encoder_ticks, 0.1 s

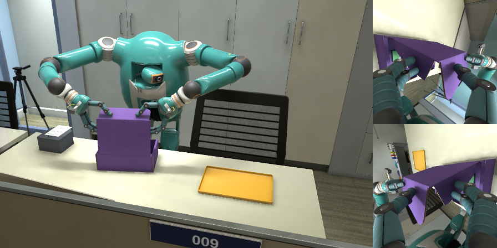R joints 79 58 -59 82 -52 56 -64, 565 -75 213, 4 81 -58, -2 -58 -81, 74, tips 0 -47 146, 12 46 146, -12 42 147. L joints 83 71 -71 98 -50 38 -54, 545 101 214, 20 -79 -58, 13 -57 81, 73, tips 0 47 145, 12 -46 146, -12 -41 146. Torso joints 452. Base. Camera 1747 442 762, -90 -13 -41, -15 99 2
2949,2710,1372,2982,1459,2686,1324,74,0,-47,146,12,46,146,-12,42,147,2988,2855,1240,3166,1479,2476,1429,73,0,47,145,12,-46,146,-12,-41,146,452,0,0,2048

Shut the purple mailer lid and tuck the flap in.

2936,2686,1380,2944,1477,2740,1257,60,0,-45,145,12,45,147,-12,40,147,2953,2832,1270,3133,1514,2528,1343,72,0,46,146,12,-45,146,-12,-42,146,452,0,0,2048
